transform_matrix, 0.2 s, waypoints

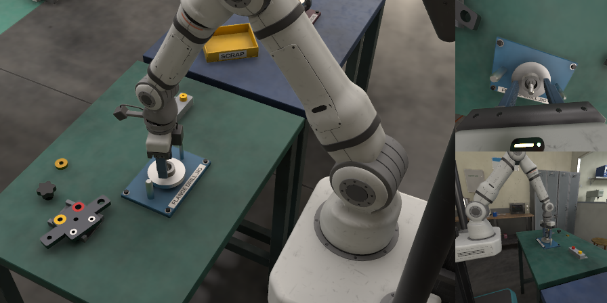R 513 -23 57, 1 0 -100, 35 -94 0, 50. Base. Camera -49 779 1099, 31 -62 -72, -90 -44 0
matrix: 0.936 0.352 0.005 0.513 0.352 -0.936 0.001 -0.023 0.005 0.001 -1.000 0.057; gripper: 0.050
base: 0.000 0.000 0.000

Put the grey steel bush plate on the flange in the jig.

matrix: 0.909 0.417 0.005 0.514 0.417 -0.909 0.001 -0.019 0.005 0.001 -1.000 0.091; gripper: 0.090
